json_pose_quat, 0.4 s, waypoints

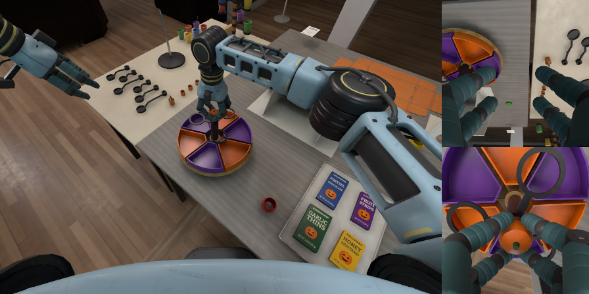R 546 23 203, 0 -1 -100, -30 -96 1, 6, tips 21 -9 130, 19 13 130, -19 9 130, -19 -7 129. L 517 350 342, 28 -31 -91, 71 70 -2, 38, tips 19 27 131, 19 -27 131, -19 -27 131, -19 28 131. Base. Head 0 57. Camera 124 2 654, 54 0 -84, 0 -100 0
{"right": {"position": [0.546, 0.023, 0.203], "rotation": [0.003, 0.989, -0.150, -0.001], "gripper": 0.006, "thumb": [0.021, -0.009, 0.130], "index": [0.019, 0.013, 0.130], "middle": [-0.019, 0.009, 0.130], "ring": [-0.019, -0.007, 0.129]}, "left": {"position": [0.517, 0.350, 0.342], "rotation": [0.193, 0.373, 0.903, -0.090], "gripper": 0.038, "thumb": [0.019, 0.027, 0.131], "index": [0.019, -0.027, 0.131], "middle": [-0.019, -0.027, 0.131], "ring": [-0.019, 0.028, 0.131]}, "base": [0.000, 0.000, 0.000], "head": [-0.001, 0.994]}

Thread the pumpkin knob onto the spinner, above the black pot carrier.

{"right": {"position": [0.546, 0.024, 0.203], "rotation": [0.003, 0.989, -0.149, -0.001], "gripper": 0.032, "thumb": [0.019, -0.026, 0.131], "index": [0.019, 0.025, 0.132], "middle": [-0.019, 0.026, 0.131], "ring": [-0.019, -0.026, 0.132]}, "left": {"ring": [-0.019, 0.027, 0.131]}, "head": [-0.003, 0.994]}
